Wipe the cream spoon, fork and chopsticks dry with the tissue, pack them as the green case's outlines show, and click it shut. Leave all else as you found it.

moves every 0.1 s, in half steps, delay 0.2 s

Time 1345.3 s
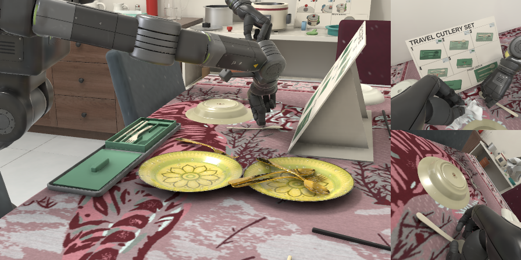C518 R544608585512599501490500599009t517529606i518564608m506544574r490540566l479539559e481541521 L543564624486590459405500532000t519459625i525448626m506457624r489457556l478458551e461517695

R496512499
R498508498
R498504498
hold
hold
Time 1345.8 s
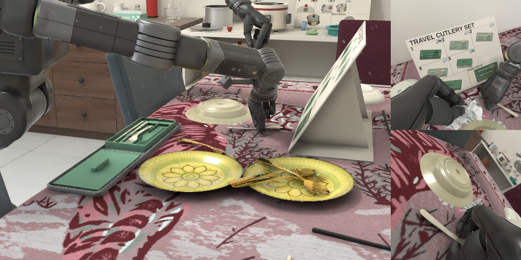C518 R544612585512599501490500599010t517529606i518564607m506544574r490540566l479539559e480543522 L543564624486590459405500532000t519459625i525448626m506457624r489457556l478458551e461517695

Ri500501500
hold
Ri500501501
R497500495
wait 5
Rt500505500i500495500
hold
R498500498
Ri500496500e503494507
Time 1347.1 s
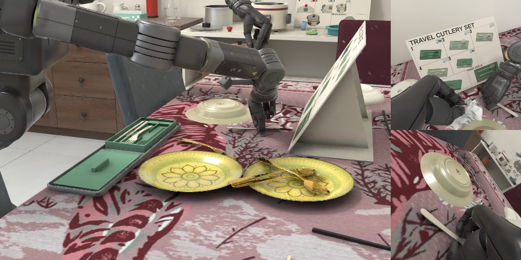C518 R544612585512599502490500599007t517531606i518563607m506544574r490540566l479539559e480543522 L543564624486590459405500532000t519459625i525448626m506457624r489457556l478458551e462517695

Rt500501500i500496501
Rt500501500i500496501
Rt500502500i500496501
Rt500503500i501495500
Rt500503500i501495500
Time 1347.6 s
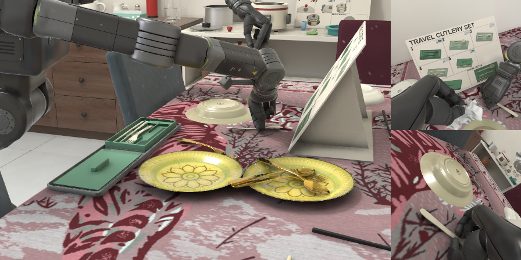C518 R544612585512599502490500599000t517535606i518557608m506543574r490540566l479539559e480542522 L543564624486590459405500532000t519459625i525448626m506457624r489457556l478458551e462517695

Rt500499499i500499499
Rt500502498i500497498m500500498r500500499l500500499
Rt500503497m500500497r500500497l500500497
R496500497m500500497l501500497
Ri501497499m500500497r500500497
